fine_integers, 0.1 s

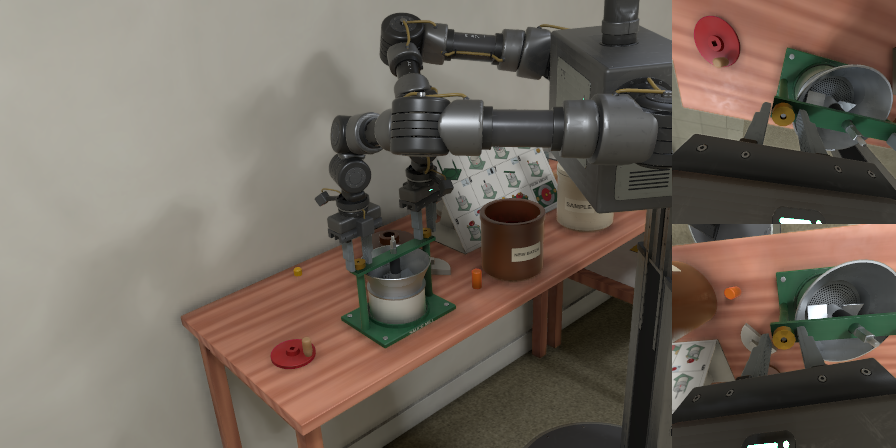R 426 -101 985, 0 1 -100, 69 72 0, 37. L 580 19 984, 0 0 -100, -78 -62 0, 37. Base. Camera 527 1336 1707, 6 -90 -43, -99 -2 -11
42611,-10104,98492,-11714,-29100,-72,3693,57965,1935,98376,-28304,13622,-33,3683,0,0,0

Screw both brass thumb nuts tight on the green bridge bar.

42635,-10106,98576,-4189,-31077,-52,3693,57985,1929,98357,-30577,7172,-27,3683,0,-1,1
